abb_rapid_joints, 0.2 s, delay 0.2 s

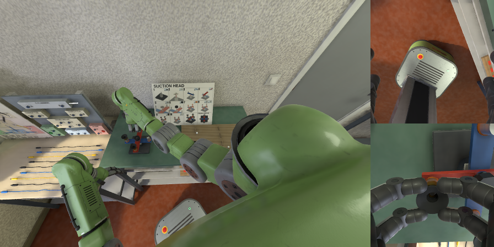R joints -13 42 20 42 133 130 0, 652 -66 103, 0 0 -100, -83 56 0, 9, tips 19 -12 129, 18 13 130, -18 13 129, -18 -13 130. L joints -1 -29 70 71 121 147 -119, 436 191 70, 0 0 -100, 48 -88 0, 126, tips 18 74 147, 18 -74 147, -18 -74 147, -18 74 147. Torso joints 754. Base. Head -35 52. Camera 97 -43 744, 51 -36 -79, -57 -82 0
T_ROB_R: MoveAbsJ [-13.0,42.2,19.6,42.2,132.7,130.4,-0.4], vmax, fine, tool0;
T_ROB_R: g_MoveTo 8.6;
T_ROB_R: Set_thumb [18.9,-12.1,129.3];
T_ROB_R: Set_index [18.4,12.5,129.6];
T_ROB_R: Set_middle [-18.4,13.5,129.5];
T_ROB_R: Set_ring [-18.4,-13.4,130.1];
T_ROB_L: MoveAbsJ [-1.2,-28.9,70.0,71.1,120.8,146.8,-119.4], vmax, fine, tool0;
T_ROB_L: g_MoveTo 126.1;
T_ROB_L: Set_thumb [18.4,74.0,146.6];
T_ROB_L: Set_index [18.4,-74.1,146.5];
T_ROB_L: Set_middle [-18.4,-74.1,146.5];
T_ROB_L: Set_ring [-18.4,74.1,146.5];
Set_torso [754.3];
Set_base [0.0,0.0,0.0];
Set_head [-34.9,51.6];

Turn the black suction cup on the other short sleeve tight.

T_ROB_R: MoveAbsJ [-13.1,45.1,13.0,46.8,131.2,132.6,50.1], vmax, fine, tool0;
T_ROB_R: g_MoveTo 0.0;
T_ROB_R: Set_thumb [18.8,-7.9,126.8];
T_ROB_R: Set_index [18.4,5.0,125.9];
T_ROB_R: Set_middle [-18.4,6.8,126.4];
T_ROB_R: Set_ring [-18.4,-3.9,125.3];
T_ROB_L: MoveAbsJ [-1.1,-28.9,70.0,71.1,120.9,146.7,-119.4], vmax, fine, tool0;
